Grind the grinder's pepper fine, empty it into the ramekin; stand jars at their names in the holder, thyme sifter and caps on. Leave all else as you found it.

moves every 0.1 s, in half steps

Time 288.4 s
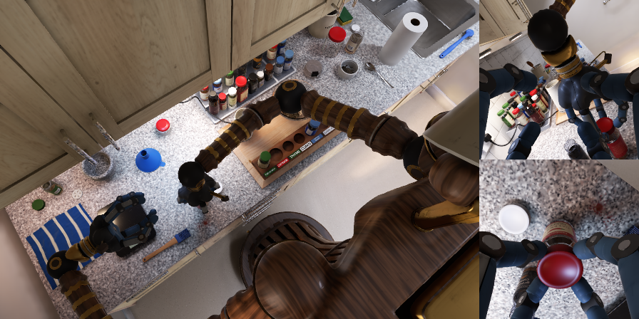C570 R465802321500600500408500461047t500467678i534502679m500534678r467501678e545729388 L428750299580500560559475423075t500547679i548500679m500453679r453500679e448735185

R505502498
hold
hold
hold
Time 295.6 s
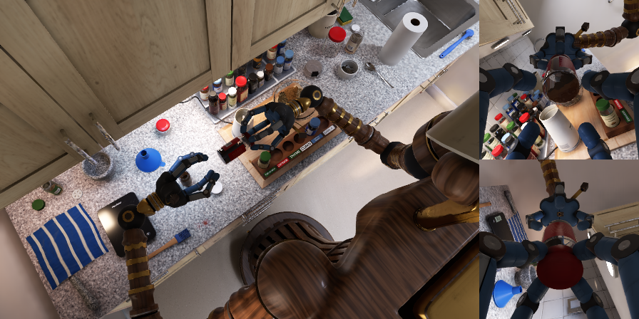C570 R510750360420500440448449569046t500468677i533502678m500534678r467502678e655785360 L474750334580500560559475423077t500548679i548500679m500452679r451500679e451748192

R505500498t501526485i458503473 L504498502
Rt501526485m503458474
Rt501526485 L504498500
Rt501527485
Rt501527486
Rt501526486
Rt501526486m503459475
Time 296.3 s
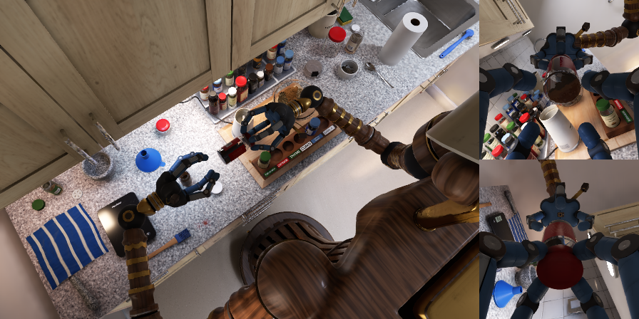C570 R511750360420500440448449569046t500468677i533502678m500534678r467502678e655785359 L474750334580500561559475423077t500548679i548500679m500452679r451500679e451748192

Rt501527485 L507500503
Rt501527485 L515500506e492496508
Rt501527486 L525498513
Rt501527486 L534498521
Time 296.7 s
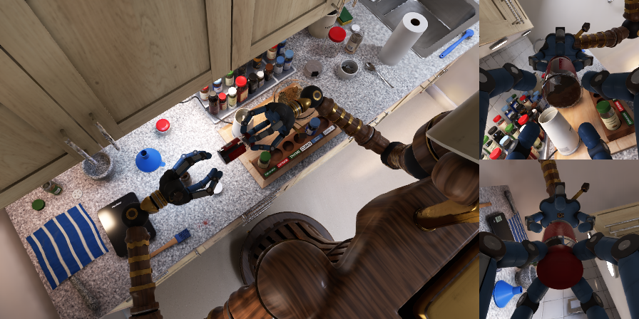C570 R511750360420500440448449569046t500468678i533502678m500534678r467502678e655785359 L478750336580500560558475423077t500548679i548500679m500452679r451500679e451748193

Rt501526485 L543500527
Rt501527485 L548500529
Rt501527485 L547498529
Rt501527485 L539500525e491504520
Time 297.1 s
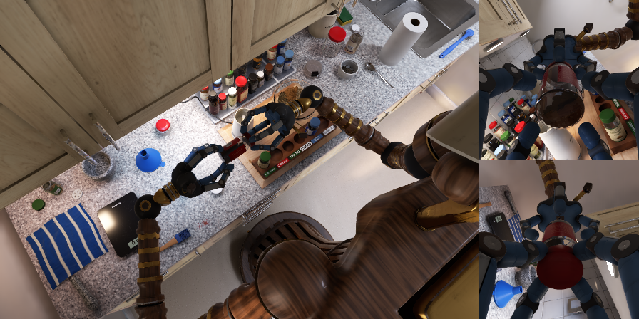C570 R511750360420500440448449569046t500468678i533502678m500534678r467502678e655785359 L487750343580500560558475423077t500548679i548500679m500452679r451500679e450751197

Rt501526485 L528500516
Rt501526485 L518498508
R503498499t501527485 L511498505
Rt501526485
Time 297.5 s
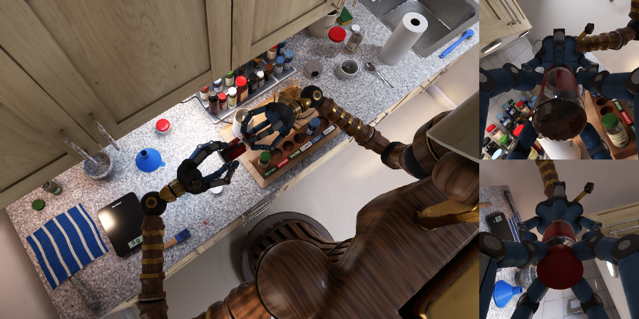C570 R511750360420500440448449569046t500468678i533502678m500534678r467502678e655785359 L490750345580500560559475423077t500548679i548500679m500452679r451500679e449751199

Rt501526485
Rt501526485 Lt500498500i498500500m500503500r503500500
Rt501526486i458503474 Lt500495500i496500500m500505500r506500500
Rt501526486 Li496500500m500505500
Rt501526485 Lt500495500i496500500m500505500r506500500
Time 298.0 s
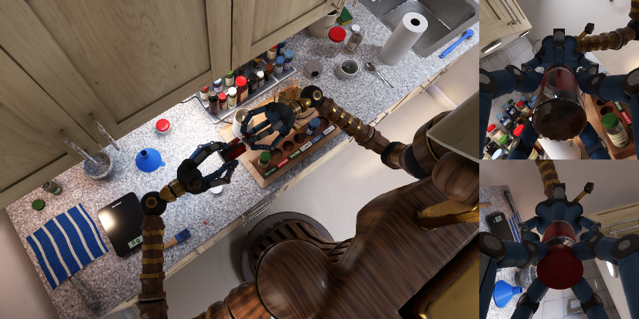C570 R511750360420500440448449569046t500468678i533502678m500534678r468502678e655785359 L490750345580500560559475423068t500544679i545500679m500456679r457500679e449751199

Rt501526485i457503473 Lt500495500i496500500m500505500r506500500
Rt501526485 Lt500495500i496500500m500505500r506500500
Rt501526485 Lt500495500i496500500m500505500r506500500
Rt501526486i458503474 Lt500495500i496500500m500505500r506500500
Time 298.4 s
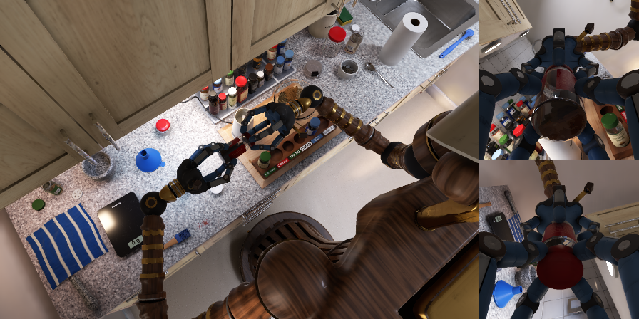C570 R511750360420500440448449569046t500468678i533502678m500534678r468502678e655785359 L490750345580500560559475423056t500537679i540500679m500462679r463500679e449751199

Rt501526486 Lt500495500i496500500m500505500r502500500
Rt501526486 Lt500495500i496500500m500506500r500500499
Rt501526485 Lt500501500i495500500m500501499
Rt501526485i457503473 Lt500495498i494500498m500509497r509500497
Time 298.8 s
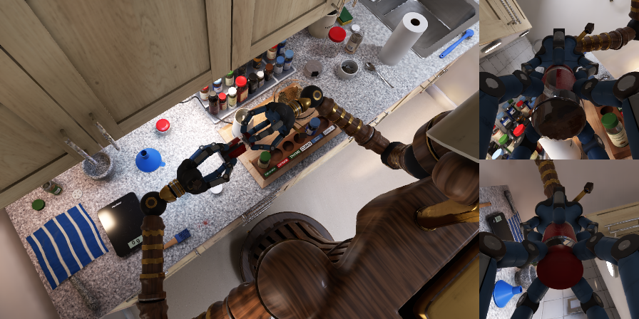C570 R511750360420500440448449569046t500468678i533502678m500534678r468502678e655785359 L490750345580500561559475423053t500536679i537500679m500464680r463500679e449751199

Rt501526485 Lt500482491i477500489m500526487r527500488
Rt501526486i458503474 Lt500471485i462500478m500541476r541500477
Rt501526486 Lt500468482i457500473m500545471r545500472
Rt501526486
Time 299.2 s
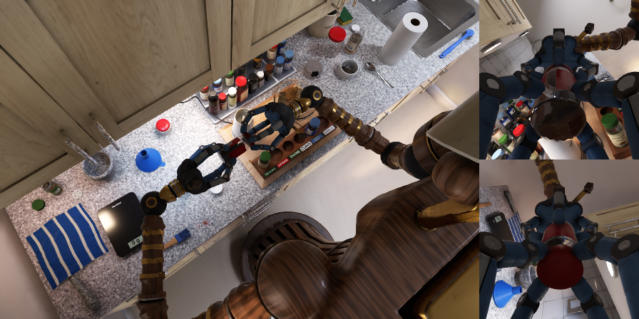C570 R511750360420500440448449569046t500468678i533502678m500534678r468502678e655785359 L490750345580500560559475423048t500534678i535500678m501466679r466500678e449751199

Rt501526486
Rt501526486
Rt501526486
Rt501526486
Rt501526486
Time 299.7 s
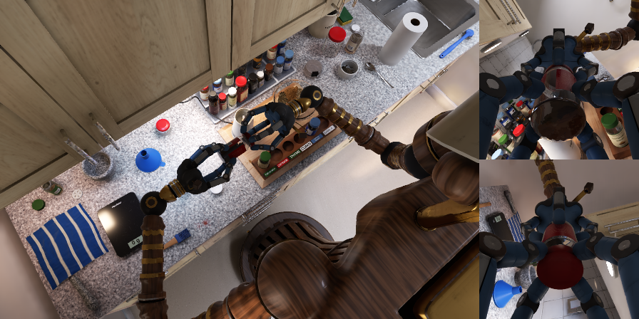C570 R511750360420500440448449569046t500468678i533502678m500534678r468502678e655785359 L490750345580500560558475423048t500533678i535500678m501466679r466500678e449751199

R504500500495500496500t501526486 L503498499507500505500
R504500500487500490500t501526486 L503498499513500510500
R504498500476500481500t501526486i458504474 L503498499526500520500
R503498499464500472500t501526486 L501498498538500529500e525532508
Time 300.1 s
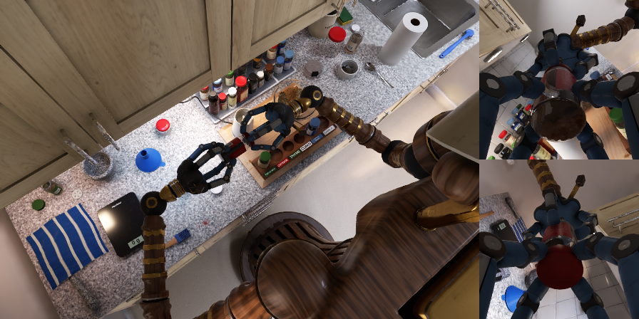C570 R511750360420500440444465575046t500468678i533502678m500534678r468502678e656784360 L490750345580500560560493421048t500533678i535500678m501466679r466500678e452754200

R504498500452500464500t501526486 L503498499548500536500
R505500498442500458500t502526486 L503498499556500541500e537546516
R505500498439500454500t502526486 L503498499559500545500
R504498500441500455500t502526485 L502498501560500547500
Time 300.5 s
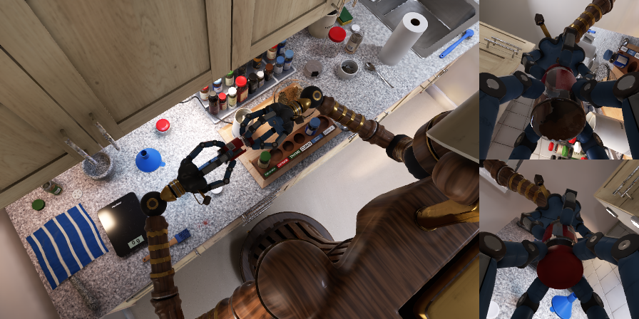C570 R511750360420500440441517579046t500468678i534502678m500534678r468502678e660781365 L490750345580500560554544428048t500534678i535500678m501466679r466500678e460763202

R504498500441500455500t502526485e518472538 L502498501561500546500e538542523
R503498499440500453500t502526486 L503498499559500545500
R503498499439500454500t502526486 L501498498559500545500
R503498499441500455500t502526486 L501498498559500545500
